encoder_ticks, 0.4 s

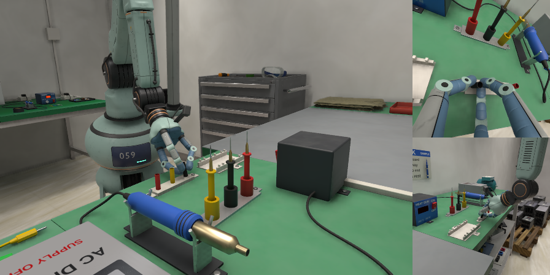R joints -9 27 141 0 -51 88, 464 82 35, 79 14 -60, 17 -99 0, 6, tips 0 -19 146, 5 2 147, -8 4 147. Torso joints 211. Base. Camera 1110 -83 288, -91 33 -26, 35 94 -3
1950,2358,3651,2044,1463,3055,6,0,-19,146,5,2,147,-8,4,147,211,0,0,2048

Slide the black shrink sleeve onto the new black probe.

1950,2358,3651,2044,1463,3054,0,0,-13,145,-1,-1,144,-2,1,143,211,0,0,2048
